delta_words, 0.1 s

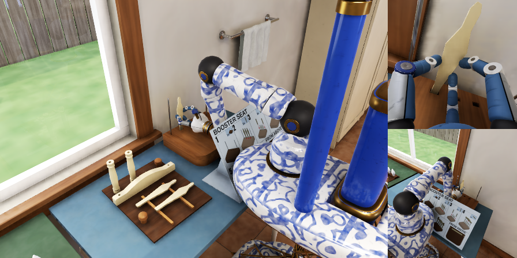R -72 727 1214, -73 -1 69, 68 9 72, 31, tips 0 -29 147, 17 11 145, -18 11 145. Base. Camera 867, -2 55 83, 100 3 0

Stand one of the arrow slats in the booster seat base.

R down 6 near 1 tipaway 0 close 15t500510496i501493499m499494499 B500500500
